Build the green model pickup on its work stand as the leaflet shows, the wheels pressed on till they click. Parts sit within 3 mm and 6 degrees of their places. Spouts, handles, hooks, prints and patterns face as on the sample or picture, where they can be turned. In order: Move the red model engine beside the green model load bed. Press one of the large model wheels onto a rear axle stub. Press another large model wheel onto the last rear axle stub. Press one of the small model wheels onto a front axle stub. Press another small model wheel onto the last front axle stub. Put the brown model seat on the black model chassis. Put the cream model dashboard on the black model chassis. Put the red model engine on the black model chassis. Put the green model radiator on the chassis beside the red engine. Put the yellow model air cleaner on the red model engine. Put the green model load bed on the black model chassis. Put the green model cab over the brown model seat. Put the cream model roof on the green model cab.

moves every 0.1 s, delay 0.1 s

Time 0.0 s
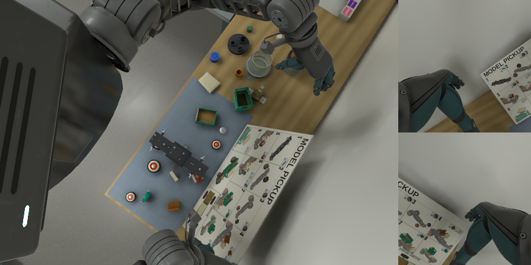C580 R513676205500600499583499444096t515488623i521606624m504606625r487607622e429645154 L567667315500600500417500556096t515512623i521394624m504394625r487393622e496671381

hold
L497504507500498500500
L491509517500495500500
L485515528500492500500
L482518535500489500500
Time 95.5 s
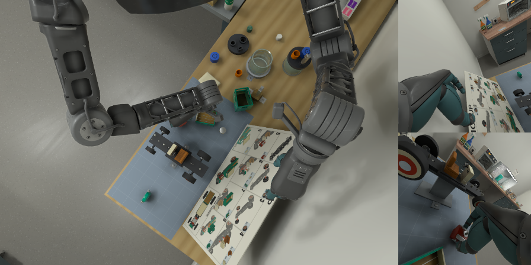C580 R486750305492599515414500450019t515523625i515570626m506544574r490541566e434669287 L545659252501600500531499595035t515488624i515419625m507456574r490460566e590667333

Rt501515497i502485496
R500499500t501516497m500500497r500500497
R500490500t501517496i502485496m500500497r500500497
R500478500499498500500m500500497e498491493
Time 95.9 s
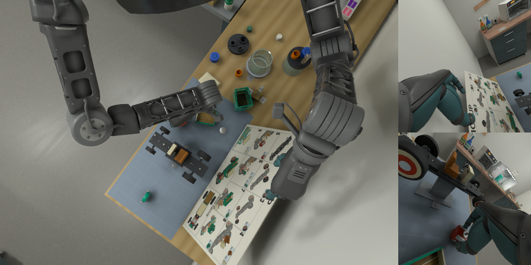C580 R486750305492599515414500450018t515523624i515568625m507544571r490541563e434669287 L545659252501600500531499595035t515488624i515419625m507456574r490460566e590667333

R499465497499494500500m500500497r500500497e496484487
R496456493500489500500m500500497r500500497e493477483
R491453485500487500500e488468479
R486455478500486500500m500500497r500501497e485462479
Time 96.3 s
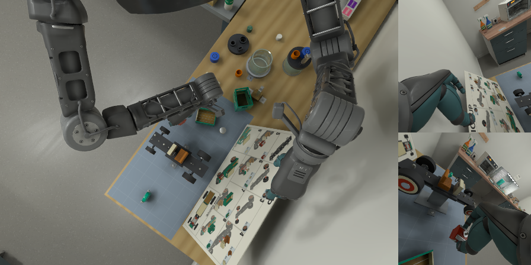C580 R485737304491599513418500442018t515523624i515568625m507544568r490541559e432663282 L545659252501600500531499595035t515488624i515419625m507456574r490460566e590668333

R482461470500486501500e477460481
R479468466500486501500m500500497e470462486
R478480463500487501500m500501498r500501499e468467492
R478493464500488500500e469472497
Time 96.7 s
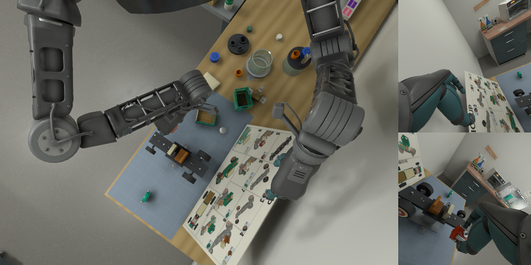C580 R477718290488599510434499425018t515523624i515568625m507544564r490542557e418643273 L545659252501600500531500595035t515488624i515419625m507456574r490460566e590667333

R484507474500490500500
R492516487500493500500
R499515497
R500507500500499500500
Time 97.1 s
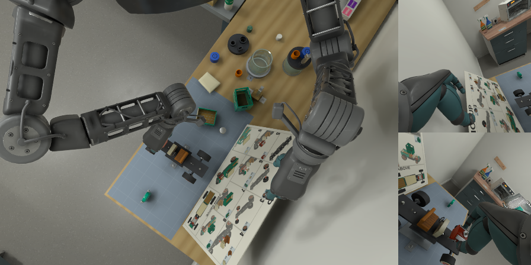C580 R471722281486599509444499417018t515523624i515568625m507545563r490542556e413640274 L545659252501600500531499595035t515488624i515419625m507456574r490460566e590667333

hold
R500499500
hold
R500502500501501500500
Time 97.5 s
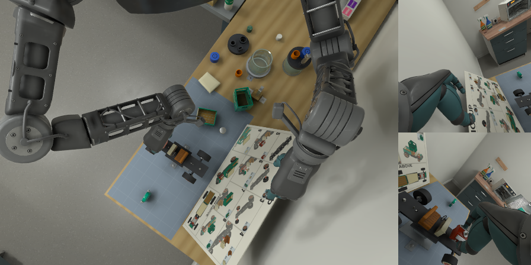C580 R471723281486599509444499417018t515523624i515568625m507545563r490542556e413640274 L545659252501600500531499595035t515488624i515419625m507456574r490460566e590667333

R499506499501503500500
R499506499501503500500
R500505500
R500503500
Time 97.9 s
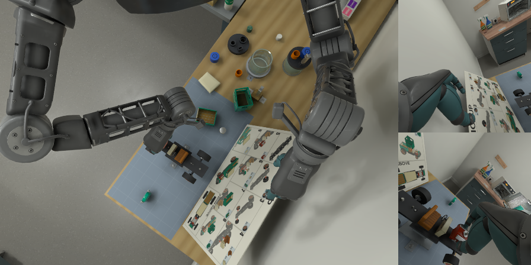C580 R471724281486599510442500419018t515523624i515568625m507545563r490542556e413641274 L545659252501600500531499595035t515488624i515419625m507456574r490460566e590667333

R500503500
R500504500t502516496m500500499r500501500
R500504500
R500505501
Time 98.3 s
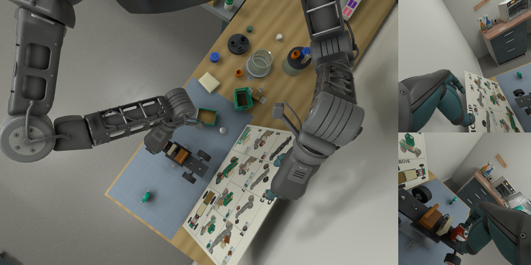C580 R471726281486599510442501419018t515523624i515568625m507545563r490543556e413642274 L545659252501600500531499595035t515488624i515419625m507456574r490460566e590667333

R499507502
R499506502
hold
hold
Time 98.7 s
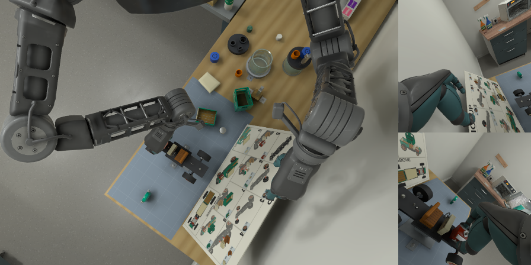C580 R471727281487599510442500419018t515523624i515568625m507545562r490543556e413643275 L545659252501600500531500595035t515488624i515419625m507456574r490460566e590667333

R500501501t501509498i501491498
R500499500t500502500i500498500
R500498500t500498500i500502500
R500495500t500496500i500504500e501495498
R500488500500498499500t500493500i500508500m500499502r500499501
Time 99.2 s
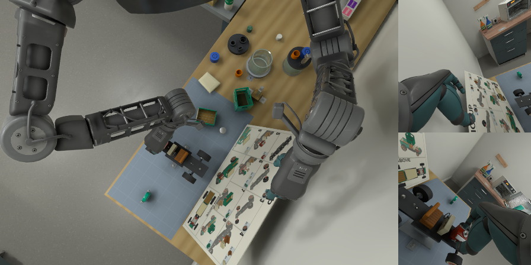C580 R471727281486599510442501419021t515522624i515570625m507545562r490543556e413642274 L545659252501600500531499595035t515488624i515419625m507456574r490460566e590667333

R500482499501496499500i500508500m500499506r500499505
R498480497502491497500i500505500m500498507r500497507
R498482493503486496500m500499507r500498507
R495487486504484495500m500500506r500499505
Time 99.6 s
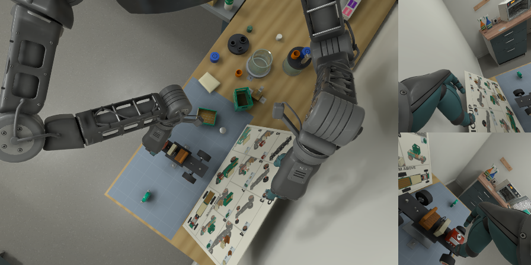C580 R471719280489599511450504414030t515515624i515578625m507543568r490541561e410637274 L545659252501600500531500595035t515488624i515419625m507456574r490460566e590667333

R494493481504483494500r500500503
R492498479504483494500m500501503r500500502e469480510
R492501478503483494500e470483512
R493503477503482493500e471485514
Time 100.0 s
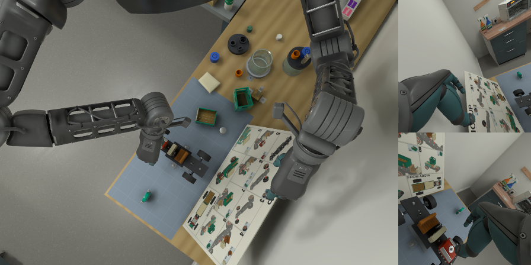C580 R468717273493599515473512404031t515515624i515578625m507544574r490540566e398629277 L545659252501600500531500595035t515488624i515419625m507456574r490460566e590667333

R493505477503482493500e472490516
R492505477503483493500e476492516
R492505478502483493500
R492506478502483493500
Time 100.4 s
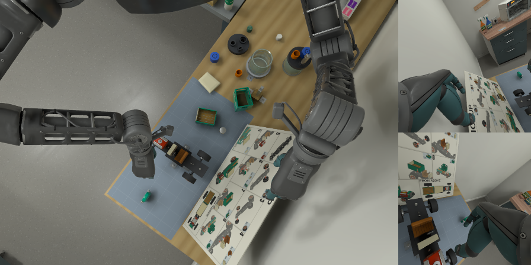C580 R465719263498598518500518402031t515515624i515578625m507544574r490540566e386624283 L545659252501600500531500595035t515488624i515419625m507456574r490460566e590667333

R493506479502482493500
R493506478502482493500e485503514
R493507479501483492500
R492508479501483492500
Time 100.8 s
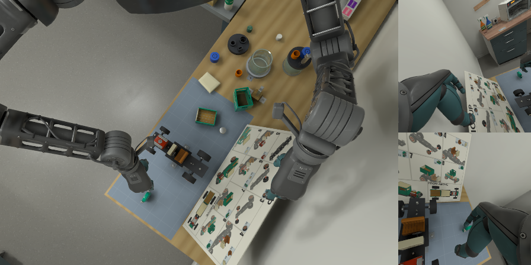C580 R462721254503598521528519406031t515515624i515578625m507544574r490540566e379623289 L545659252501600500531500595035t515488624i515419625m507456574r490460566e590667333

R493507478501483492500
R493508478501483492500e499501501
R493508480500483492500e502505499
R494509482500484493500e504506497
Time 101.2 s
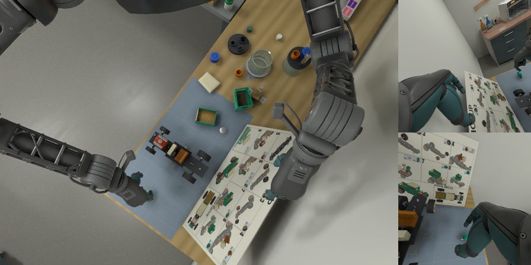C580 R459725244509597524555515418031t515515624i515578625m507544574r490540566e377623291 L545659252501600500531499595035t515488624i515419625m507456574r490460566e590667333

R495507483500486494500e505506496
R496509485500487494500e504512498
R495511486500487493500e502523503
R496513487500486493500e503531505
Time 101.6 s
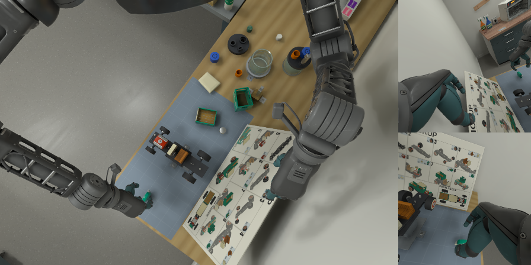C580 R457729237513595527571510430031t515515624i515578625m507544574r490540566e379629290 L545659252501600500531499595035t515488624i515419625m507456574r490460566e590667333

R497516490499485493500
R498518493499485492500
R499518497499489493500
R500517499499493496500
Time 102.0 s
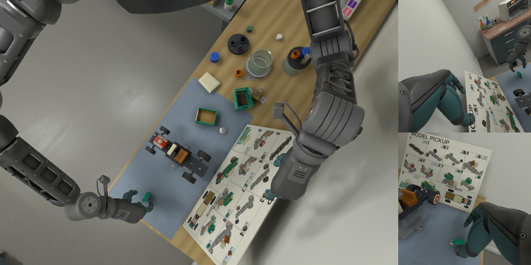C580 R456735234517594529583502444031t515515624i515578625m507544574r490540566e381639291 L545659252501600500531499595035t515488624i515419625m507456574r490460566e590667333

R500511500499496498500
hold
hold
hold
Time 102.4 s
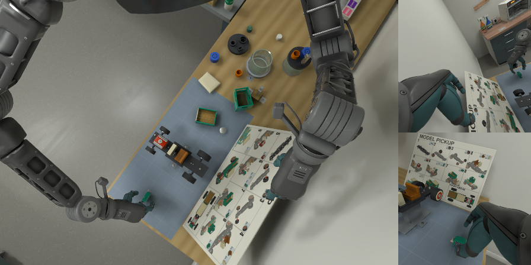C580 R456739234519594529586499448031t515515624i515578625m507544574r490540566e384644291 L545659252501600500531499595035t515488624i515419625m507456574r490460566e590667333

R500507501t500505500i500495500
R500514501500499501500t500502500i500496500
R501516501t500506499i500494499m500500499r500500499
R500513500500500500500t500504500i500496500m499500500r500500501
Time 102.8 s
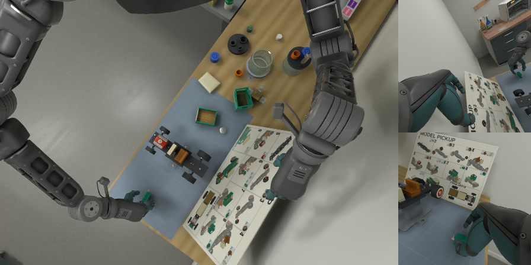C580 R456742234518594529586499449026t515518624i515574625m507544574r490540566e385646291 L545659252501600500531499595035t515488624i515419625m507456574r490460566e590667333

R499508500t500509500i500496500
Rt500503501m500500501r500500501
Rt500503500i500496500
R500500500i500499500
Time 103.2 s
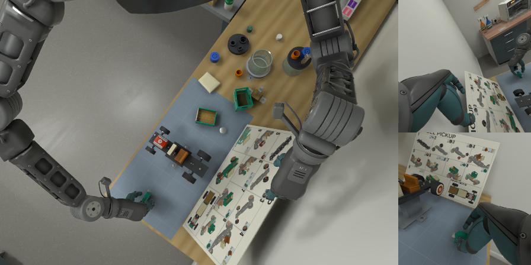C580 R456745234518594529586499449018t515524624i515570625m506544574r490540567e387648291 L545659252501600500531499595035t515488624i515419625m507456574r490460566e590667333

Rt500507499i500493499m500500499r500500498
Rt499500500i499500500m499500500r500500499
Rt500505499i500494499m500500499r500500499
Rt500503501i500497501m500500501r500500501
hold
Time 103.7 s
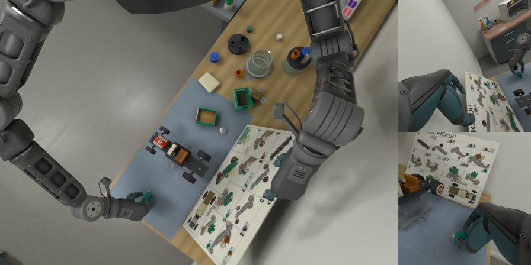C580 R456745234518594529586499449013t515527624i515567625m506544574r490540565e387648291 L545659252501600500531499595035t515488624i515419625m507456574r490460566e590667333

Ri500497501
Rt500505500i501494500
Rt500506500i501493500
Rt500506500i501493500
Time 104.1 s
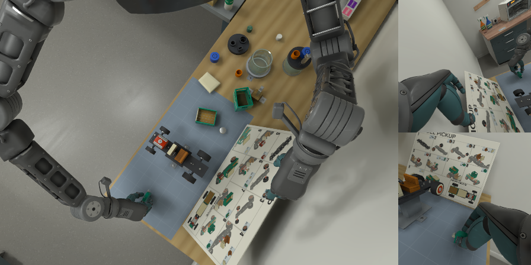C580 R456745234518594529586499449007t515531625i516562626m506544574r490540566e387648291 L545659252501600500531499595035t515488624i515419625m507456574r490460566e590667333

Rt499506500i500493500
Rt500505498i501495498m500500499
Rt500509496i501491496m500500497r500500497
Rt501513495i502488494
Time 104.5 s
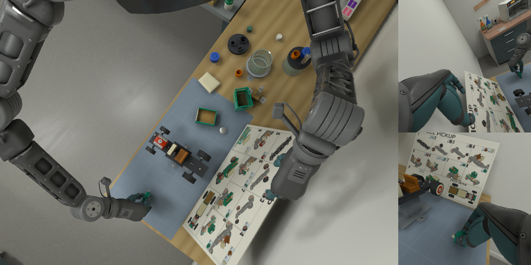C580 R456745234518594529586499449001t515534626i516557627m506544574r490540566e387648291 L545659252501600500531499595035t515488624i515419625m507456574r490460566e590667333

R500498500m500500497r500500497
R500488500i502487496m500500497r500500497
R500476501t502513496i502488496m500500497r500500497
R501463505m500500497e483474502
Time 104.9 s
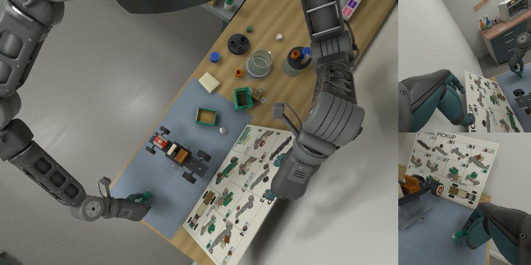C580 R456743234518594529586499449000t515535624i516557625m506544571r490540563e386647291 L545659252501600500531499595035t515488624i515419625m507456574r490460566e590667333

R502456512500501500500m500500497r500500497
R503456523
R504461534500501500500m500500497r500501497
R506467541500501500500
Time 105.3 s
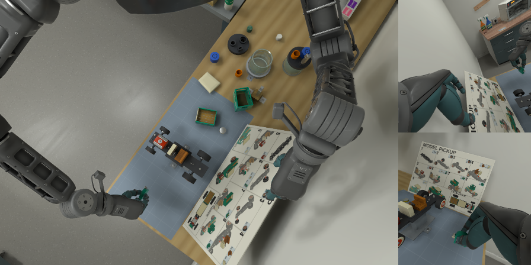C580 R457726239518594528585499448000t515535624i516557626m506544567r490541559e377635294 L545659252501600500531500595035t515488624i515419625m507456574r490460566e590667333

R507472545501501500500m500500497r500501498
R507478548501501500500
R507482550
R508486551501501499500m500501498r500501499
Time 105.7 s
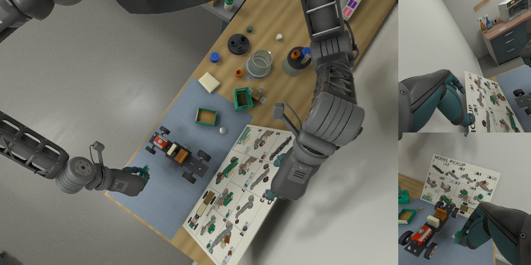C580 R459714258518594528584500446000t515535624i516557626m507544564r490542557e367627304 L545659252501600500531500595035t515488624i515419625m507456574r490460566e590667333

R508492551
R507501547501501500500
R506510540500501500500
R504517525
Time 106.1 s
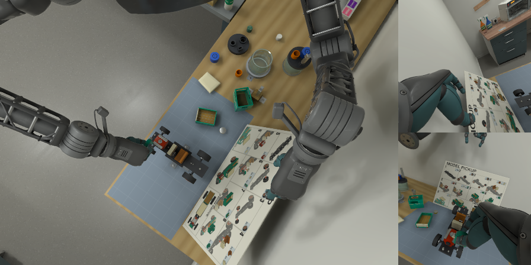C580 R463712281519594528583500445001t515535624i516557626m507545563r490543556e361624313 L545659252501600500531499595035t515488624i515419625m507456574r490460566e590667333

R502520511
R501514502
hold
hold
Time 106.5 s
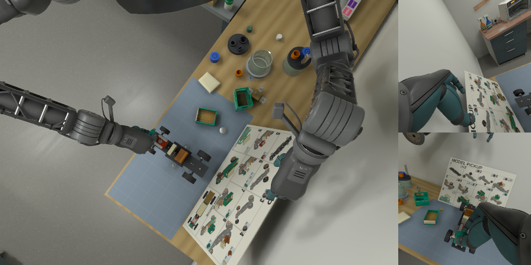C580 R464718286519594528583499445001t515535624i516557626m507545562r490543556e362626312 L545659252501600500531499595035t515488624i515419625m507456574r490460566e590667333

hold
R499504499500504501500
R499506499500507501500
R500506501500505500500
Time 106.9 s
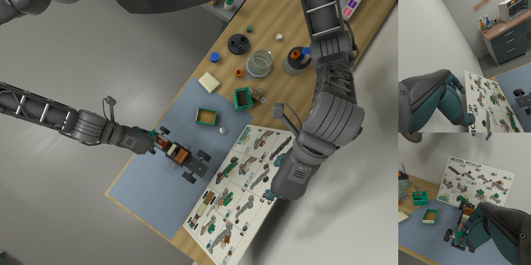C580 R463719286519594527581500442001t515535624i516557626m507545562r490543556e362626312 L545659252501600500531500595035t515488624i515419625m507456574r490460566e590667333

R500504500
R500504500
R500504500e502498495
R500504500e502499496
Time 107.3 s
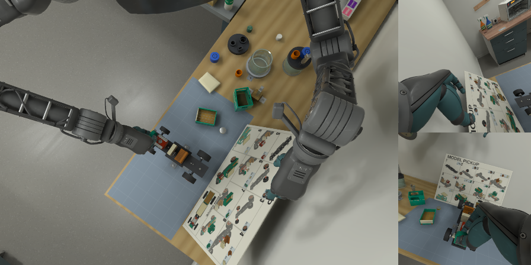C580 R463721286520594526580500439001t515535624i516557626m507545562r490543556e362627312 L545659252501600500531499595035t515488624i515419625m507456574r490460566e590667333

R500503499
R498506502
R497507502
hold
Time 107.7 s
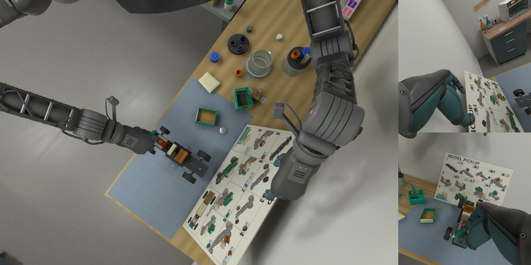C580 R463723286520594526580500439001t515535624i516557626m507545562r490543556e363627311 L545659252501600500531499595035t515488624i515419625m507456574r490460566e590667333

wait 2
R499502500t501506498i501494498
R500500500t500499500i500499500
R500498500t500498500i500502500
R500495500t500496500i499504500
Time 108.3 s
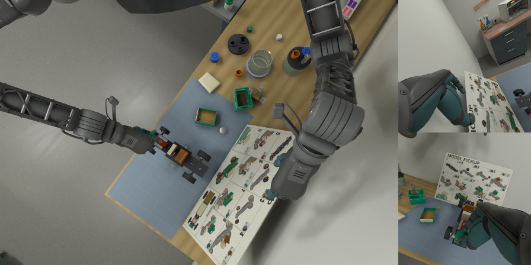C580 R463723286520594526580500439003t515534625i516557626m507545562r490543556e363627311 L545659252501600500531499595035t515488624i515419625m507456574r490460566e590667333

R500486500t500494500i499508500m500500502r500499502
R503479500499498500500i499507500m500497504r500499505
R514478502499493500500t500498500i500504500m500500505r500498508
R529483504499488500500m500499508r500498506
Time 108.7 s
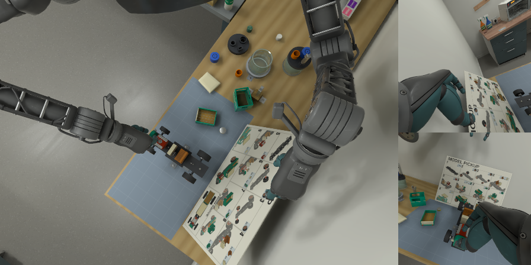C580 R465716286519595526582500443011t515528625i515565626m507543566r490541560e362625312 L545659252501600500531499595035t515488624i515419625m507456574r490460566e590667333

R541496505499485500500r500499505
R547510507499484501500m500500505r500500503e534519455
R549517508499484501500e543521453
R549519508499484500500m500500502e546520457
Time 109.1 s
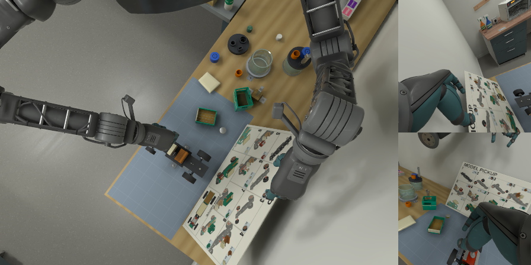C580 R481717289512595528592500460011t515529625i515565626m507544572r490540565e370630300 L545659252501600500531499595035t515488624i515419625m507456574r490460566e590667333

R548521508500485500500
R547522507500485500500
R547522507500484500500
R546523507500484500500
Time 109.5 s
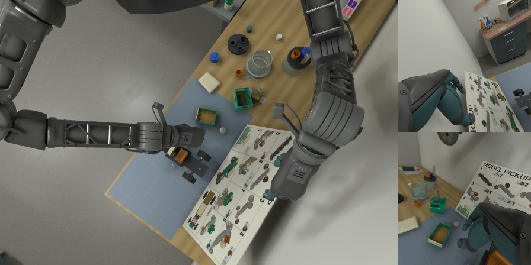C580 R501726292505595530598500482011t515529625i515565626m507543574r490540566e391639283 L545659252501600500531499595035t515488624i515419625m507456574r490460566e590667333

R546524507501484500500
R544526507501485500500
R538529506501485500500
R530532505501487499500
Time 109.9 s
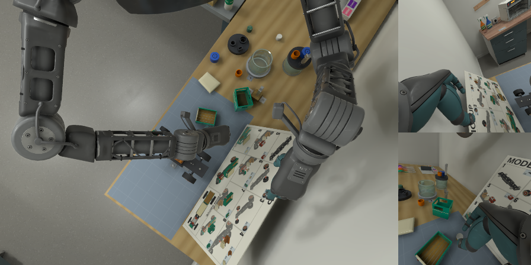C580 R520736295497595532600501506011t515529625i515565626m507543574r490540566e416648276 L545659252501600500531499595035t515488624i515419625m507456574r490460566e590667333

R517530503501490499500
R506525501501494500500
R500515499500497500500
hold
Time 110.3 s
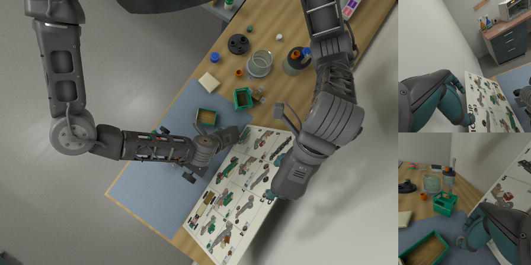C580 R526748296493594534598500519011t515529625i515565626m507543574r490540566e428659280 L545659252501600500531499595035t515488624i515419625m507456574r490460566e590667333

hold
hold
R500507500t500492500i500508500
R500514499e505505504
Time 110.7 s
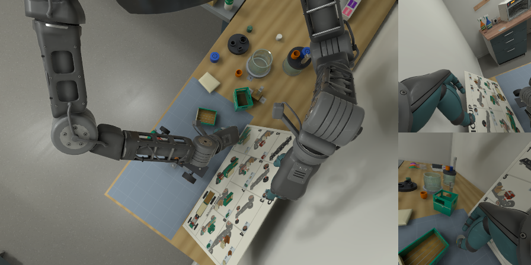C580 R526748296493594533598500519011t515529625i516565626m507543574r490540566e429660280 L545659252501600500531499595035t515488624i515419625m507456574r490460566e590668333

R500516500
R500513500
hold
R500502500
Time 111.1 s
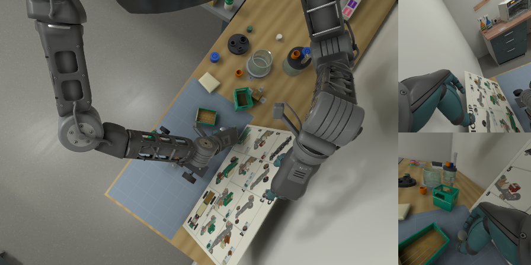C580 R526754296494594533598500519022t515521624i516573626m507543574r490540566e431663283 L545659252501600500531499595035t515488624i515419625m507456574r490460566e590667333

hold
Ri499500500
Rt499507500i499493500
Rt499513500i500487500
Ri501486500
Rt500510500i501492500
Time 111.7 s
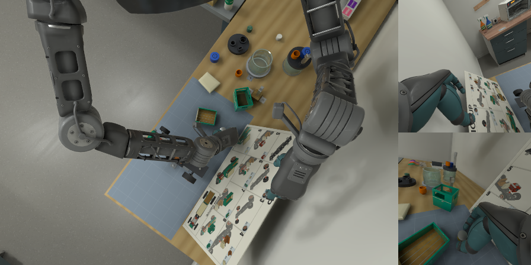C580 R527754296494594533598500519015t515526625i515568626m507543574r490540566e431663283 L545659252501600500531499595035t515488624i515419625m507456574r490460566e590667333

R499502500t500502499i500495498
Rt500507497i501491496m500500499r500500499
Rt501511496i502486495m500500497r500500497
Rt500512496
